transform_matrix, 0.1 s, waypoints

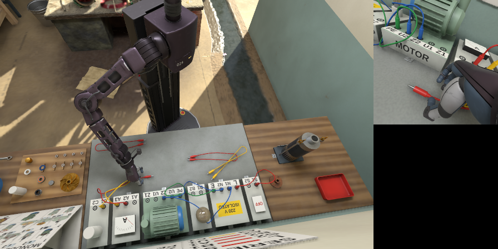R 321 -472 31, 21 31 -93, 82 -57 0, 21, tips 14 16 91, 14 63 92, 5 37 62, -8 34 56, -18 33 50. Base. Camera 598 -461 1026, -31 33 -89, 68 73 3
matrix: 0.528 0.823 0.210 0.321 0.764 -0.569 0.306 -0.472 0.371 -0.001 -0.928 0.031; gripper: 0.021; thumb: 0.014 0.016 0.091; index: 0.014 0.063 0.092; middle: 0.005 0.037 0.062; ring: -0.008 0.034 0.056; little: -0.018 0.033 0.050
base: 0.000 0.000 0.000

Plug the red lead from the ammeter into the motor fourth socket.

matrix: 0.528 0.823 0.210 0.322 0.764 -0.568 0.306 -0.470 0.371 -0.001 -0.928 0.028; gripper: 0.020; thumb: 0.014 0.018 0.091; index: 0.014 0.060 0.092; ring: -0.008 0.034 0.055; little: -0.017 0.033 0.049
